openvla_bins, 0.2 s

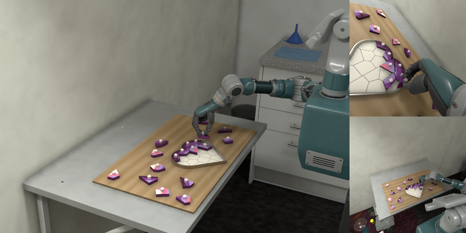R 115 60 1781, -2 91 41, -99 -6 9, 6, tips 15 37 124, 23 59 125, 6 58 125, -10 42 56, -22 42 51. Base. Camera 849, 2 -91 -41

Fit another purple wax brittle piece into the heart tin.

136 135 125 126 156 141 0 128 128 128 128 128 128 128 128 128 128 128 128 128 128 128 128 128 128
